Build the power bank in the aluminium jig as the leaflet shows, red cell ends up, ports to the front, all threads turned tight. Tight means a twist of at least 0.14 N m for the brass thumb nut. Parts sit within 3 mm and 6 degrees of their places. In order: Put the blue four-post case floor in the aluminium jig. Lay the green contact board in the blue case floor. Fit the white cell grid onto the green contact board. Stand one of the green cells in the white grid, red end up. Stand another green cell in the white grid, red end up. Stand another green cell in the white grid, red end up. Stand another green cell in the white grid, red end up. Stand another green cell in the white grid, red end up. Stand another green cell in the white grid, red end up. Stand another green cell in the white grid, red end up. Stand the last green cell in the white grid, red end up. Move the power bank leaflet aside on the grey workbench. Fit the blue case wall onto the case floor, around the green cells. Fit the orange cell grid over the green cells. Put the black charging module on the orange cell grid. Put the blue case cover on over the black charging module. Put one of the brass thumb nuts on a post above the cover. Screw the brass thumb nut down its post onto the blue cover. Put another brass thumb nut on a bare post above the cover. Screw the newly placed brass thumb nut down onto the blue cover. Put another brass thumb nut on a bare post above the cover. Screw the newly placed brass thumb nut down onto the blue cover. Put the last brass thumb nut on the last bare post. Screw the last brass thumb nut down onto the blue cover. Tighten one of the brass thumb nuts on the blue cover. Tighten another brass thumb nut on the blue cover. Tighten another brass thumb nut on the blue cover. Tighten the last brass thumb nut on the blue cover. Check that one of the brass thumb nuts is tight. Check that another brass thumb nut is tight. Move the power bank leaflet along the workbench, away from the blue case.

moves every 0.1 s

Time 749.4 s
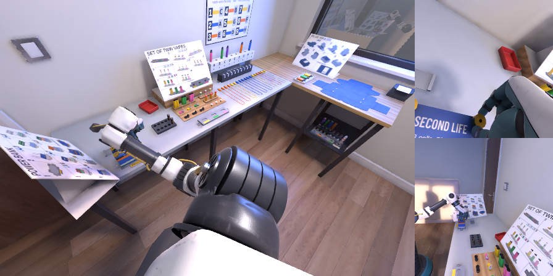C548 R417637373500600500464500593007t515531624i516561625m507545563r490542557l478541551e488622312 E431547

Rt502516495m500501499r500501499
R501498499500501500500t502518494i502482493
R501498499500506500500t504528489i505472487
R501497498500512500500t504533486i506468484r500501500
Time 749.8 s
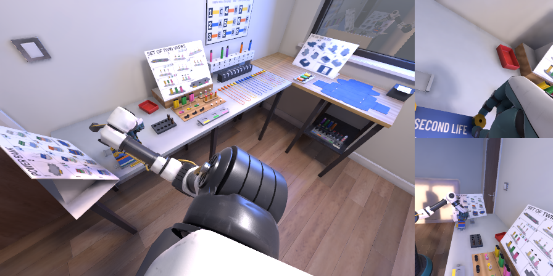C548 R417637373500600500467500594007t515531624i516560625m507545563r490542556l478542551e487622311 E431547

R501497498500517500500t505533485
R501498499500517500500
R501498499500512500500t507533485
hold
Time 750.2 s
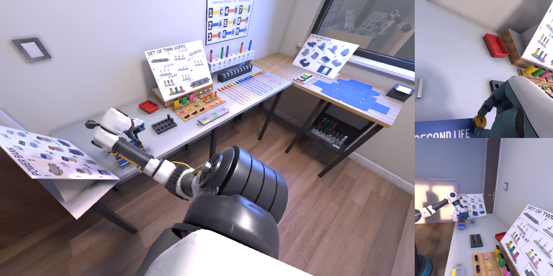C548 R417637373500600500488500599006t511532624i517560625m507545562r490543556l478542551e482622309 E431547

hold
hold
Rt510533485r500500499
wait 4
R502498499500501500500t511534485
hold
hold
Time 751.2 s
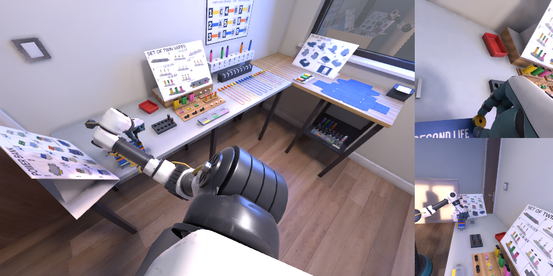C548 R417637373500600500489500599006t512531624i517560625m507545562r490543556l478542551e482622309 E431547

hold
R501498499
hold
Rt511534484
hold
hold
hold
hold
Rt512534484
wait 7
R500498498500502500500t513534484i505470485
hold
hold
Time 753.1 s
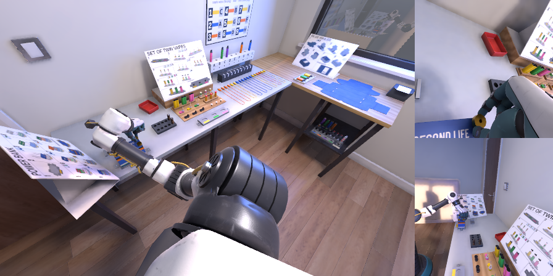C548 R417637373500600500490500599006t514531624i517560625m507545562r490543556l478542551e482621308 E431547

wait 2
Rt507518494i502484494
Rt500499500i500499500
Rt500498500i500502500
Rt501496500i500504500
Rt502494500i500507500m500500502r500499502l500499501
